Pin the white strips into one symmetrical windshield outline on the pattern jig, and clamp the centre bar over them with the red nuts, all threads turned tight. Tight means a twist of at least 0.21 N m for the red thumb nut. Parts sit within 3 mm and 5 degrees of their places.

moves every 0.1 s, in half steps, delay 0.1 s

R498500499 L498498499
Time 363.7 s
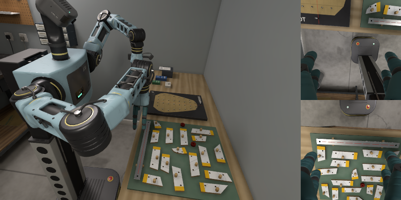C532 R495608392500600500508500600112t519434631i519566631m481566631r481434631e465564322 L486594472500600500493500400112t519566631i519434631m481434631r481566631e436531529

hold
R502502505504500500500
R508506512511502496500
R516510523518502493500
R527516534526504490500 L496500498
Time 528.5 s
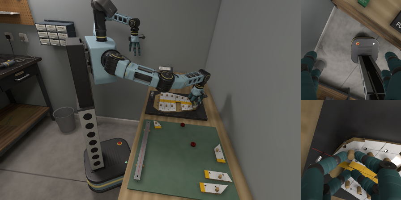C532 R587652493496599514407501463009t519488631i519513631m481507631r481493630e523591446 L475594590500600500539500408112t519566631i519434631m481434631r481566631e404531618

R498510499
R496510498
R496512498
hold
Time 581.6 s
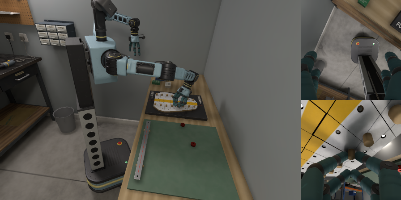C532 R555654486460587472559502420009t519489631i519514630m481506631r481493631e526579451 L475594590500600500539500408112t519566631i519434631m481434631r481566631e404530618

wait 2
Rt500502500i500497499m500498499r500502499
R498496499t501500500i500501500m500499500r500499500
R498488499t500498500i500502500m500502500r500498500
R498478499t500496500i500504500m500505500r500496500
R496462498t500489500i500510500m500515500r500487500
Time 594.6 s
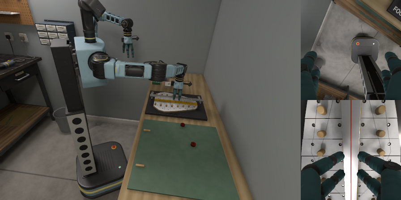C532 R557649504500600500487500401021t519482631i519519631m481518631r481482631e512577444 L463594577500600500538500408112t519566631i519434631m481434631r481566631e392530606

R497510497
R499510497
R498510499
R498508499t500510497i500481492
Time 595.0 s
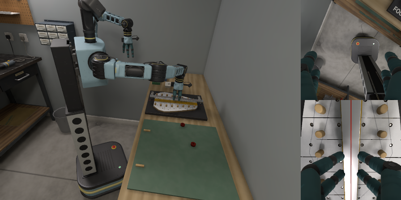C532 R557651504500600500488500401021t519482631i519519631m481518631r481482631e512577444 L463594577500600500538500408112t519566631i519434631m481434631r481566631e392530606

hold
hold
hold
R496492498
R496486498
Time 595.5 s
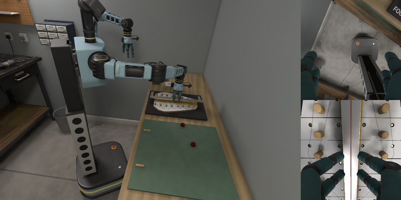C532 R557652504500600500488500401020t519482631i519519631m481518631r481482631e512578444 L463594577500600500538500408112t519566631i519434631m481434631r481566631e392530606

R496482498
R498482499
R498486499
R498490499
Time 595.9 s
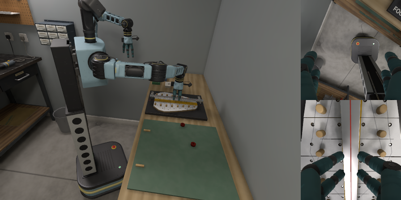C532 R557650504500600500488500401021t519482631i519518631m481518631r481482631e512577444 L463594577500600500538500408112t519566631i519434631m481434631r481566631e392530606

hold
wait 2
R499500497500502500500
R499504497
R499508497
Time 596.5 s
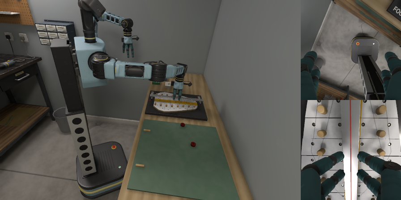C532 R557649504500600500487500401021t519482631i519518631m481518631r481482631e512577444 L463594577500600500538500408112t519566631i519434631m481434631r481566631e392530606

R496510498
R496510498
R496508498
hold
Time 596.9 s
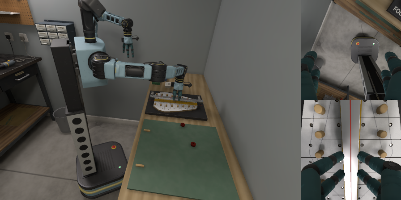C532 R557651504499600500487500401021t519482631i519518631m481518631r481482631e512578444 L463594577500600500538500408112t519566631i519434631m481434631r481566631e392530606

R499502497
hold
hold
hold
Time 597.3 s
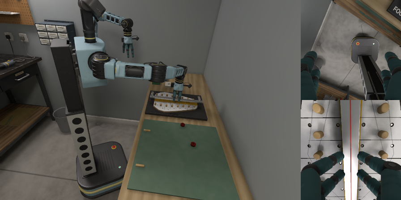C532 R557652504499600500487500401021t519482631i519518631m481518631r481482631e512578444 L463594577500600500538500408112t519566631i519434631m481434631r481566631e392530606

R498500499
R498504499
R496508498
R496510498
R496510498
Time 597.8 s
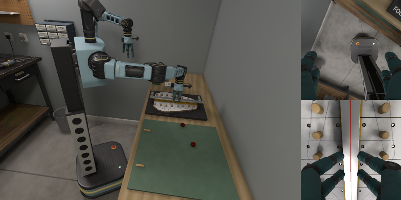C532 R557653504499600500487500401021t519482631i519518631m481518631r481482631e512579444 L463594577500600500538500408112t519566631i519434631m481434631r481566631e392530606

R498510499
R498512499
R498512499
hold
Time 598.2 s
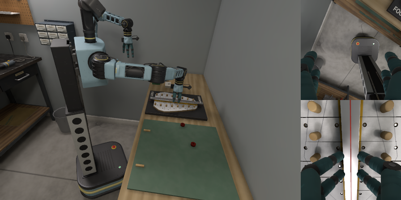C532 R557656504499600500487500401021t519482631i519518631m481518631r481482631e512580445 L463594577500600500538500408112t519566631i519434631m481434631r481566631e392530606

hold
hold
Rt500505499i500491497m500491497r500509497
Rt500501500i500501500m500501500r500501500
Rt500498500i500502500m500502500r500498500
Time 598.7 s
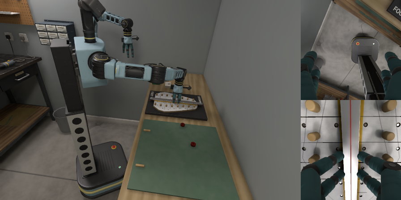C532 R557656504500600500487500401021t519482631i519519631m481519631r481481631e512580445 L463594577500600500538500408112t519566631i519434631m481434631r481566631e392530606

R498498499t500496500i500504500m500504500r500496500
R498490499t500489500i500510500m500510500r500489500
R498480499t500483500i500518500m500516500r500484500
R497462497t500487500i500513500m500513500r500487500
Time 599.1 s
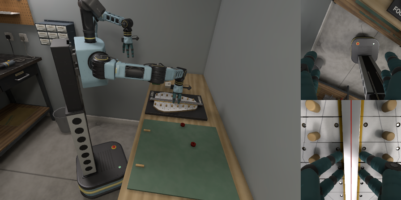C532 R557656504500600500487500401030t519477631i519523631m481523631r481477631e512580445 L463594577500600500538500408112t519566631i519434631m481434631r481566631e392530606

R496450498t500493500i500507500m500508500
R496454498r500497500
R498464495500502500500m500501500
R499464482499504502500
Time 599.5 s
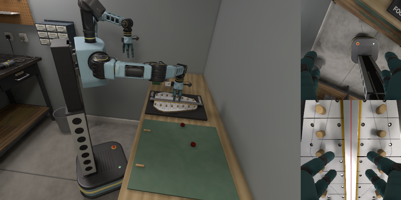C532 R557648504500600500487500401055t519464631i519535631m481535631r481465631e512576443 L463594577500600500538500408112t519566631i519434631m481434631r481566631e392530606

R501460463499506502500
R503466434501510503500
R503480405501514503500
R506492373501518503500
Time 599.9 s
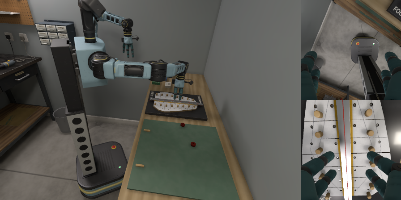C532 R557643499499600500484500401055t519464631i519535631m481535631r481465631e512574438 L463594577500600500538500408112t519566631i519434631m481434631r481566631e392530606

R507498352500522504500
R508500339500524504500e466492395
R508500335500524504500
R508498335500524504500
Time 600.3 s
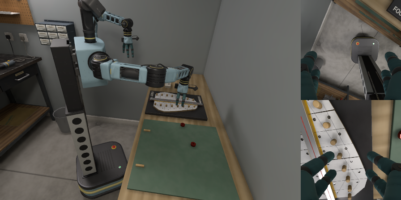C532 R559642473498600502471501404055t519464631i519535631m481535631r481465631e506572416 L463594577500600500538500408112t519566631i519434631m481434631r481566631e392530606

R508500335500524504500
R510498336500524504500
R510498336500524504500
R508498335500526504500
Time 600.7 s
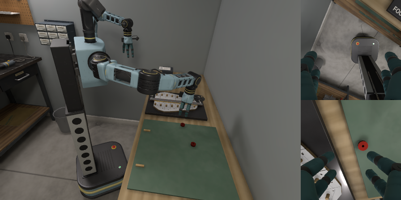C532 R561642448496600503459501409055t519464631i519535631m481535631r481465631e500573405 L463594577500600500538500408112t519566631i519434631m481434631r481566631e392530606

R506506339500524504500
R507538352500522504500
R507570372499520502500
R505578401499516502500
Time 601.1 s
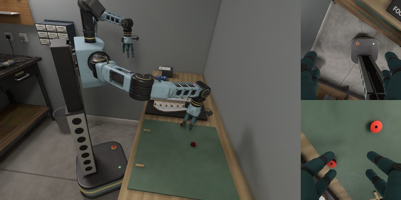C532 R563645418493600505445501416055t519464631i519535631m481535631r481465631e494576396 L463594577500600500538500408112t519566631i519434631m481434631r481566631e392530606

R502564431498510499500
R502538461498506499500
hold
hold
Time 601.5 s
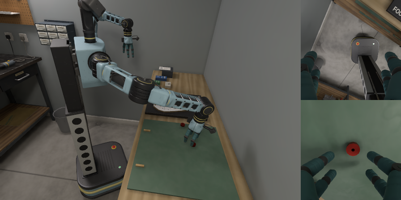C532 R564656406493600506440500420055t519464631i519535631m481535631r481465631e494578397 L463594577500600500538500408112t519566631i519434631m481434631r481566631e392530606

hold
hold
R497498501
hold
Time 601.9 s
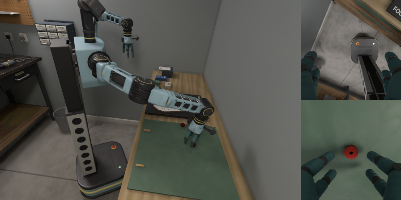C532 R564656406493600505440500420055t519464631i519535631m481535631r481465631e494579397 L463594577500600500538500408112t519566631i519434631m481434631r481566631e392530606

R497498503
hold
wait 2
R495510502500504500500t500506500i500494500m500494500r500506500
R493520501500508500500t500512500i500488500m500488500r500512500
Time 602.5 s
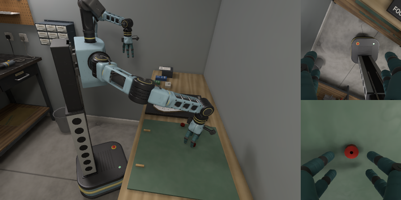C532 R563656407493600505440500420054t519465631i519535631m481535631r481465631e494579397 L463594577500600500538500408112t519566631i519434631m481434631r481566631e392530606

R493524501501508498500t500512500i500488500m500488500r500512500
R495520502t500512500i500488500m500488500r500512500
R497514501t500506500i500494500m500493500r500506500
R497508501t500505498i500492498m500492498r500508498
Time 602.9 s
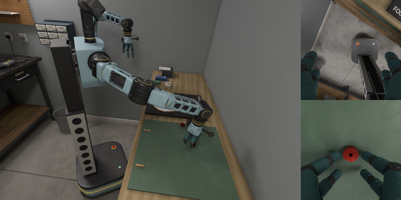C532 R563660407494600506437500423028t519479631i519522631m481523631r481478631e494580397 L463594577500600500538500408112t519566631i519434631m481434631r481566631e392530606

Rt500505500i500495500m500495500r500505500
Rt500502499i500497499m500497499r500503499
R497500501t500507498i500489497m500491497r500509497
Rt500512495i500481492m500483493r500517493
